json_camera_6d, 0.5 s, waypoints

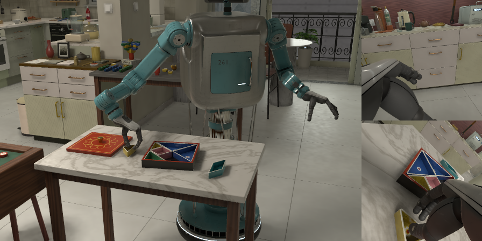R -204 105 1671, 2 95 32, 95 9 -31, 16, tips 16 30 124, 24 62 125, 7 60 125. L 637 -14 1772, 6 94 -33, -99 11 12, 96, tips 15 12 123, 21 -106 124, 4 -106 125. Base. Camera 668, -1 -95 -32
{"right": {"position": [-0.204, 0.105, 1.671], "rotation": [0.326, -0.310, 0.893, 0.945, 0.091, -0.313], "gripper": 0.016, "thumb": [0.016, 0.030, 0.124], "index": [0.024, 0.062, 0.125], "middle": [0.007, 0.060, 0.125]}, "left": {"position": [0.637, -0.014, 1.772], "rotation": [-0.145, -0.324, -0.935, -0.988, 0.106, 0.117], "gripper": 0.096, "thumb": [0.015, 0.012, 0.123], "index": [0.021, -0.106, 0.124], "middle": [0.004, -0.106, 0.125]}, "base": [0.000, 0.000, 0.000]}

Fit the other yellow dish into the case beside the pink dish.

{"right": {"position": [-0.204, 0.115, 1.675], "rotation": [0.327, -0.309, 0.893, 0.945, 0.092, -0.314], "gripper": 0.002, "thumb": [0.015, 0.037, 0.124], "index": [0.024, 0.054, 0.125], "middle": [0.007, 0.051, 0.125]}, "left": {"position": [0.637, -0.013, 1.772], "rotation": [-0.145, -0.324, -0.935, -0.988, 0.106, 0.117], "gripper": 0.096, "thumb": [0.015, 0.012, 0.123], "index": [0.021, -0.106, 0.124], "middle": [0.004, -0.106, 0.125]}, "base": [0.000, 0.000, 0.000]}
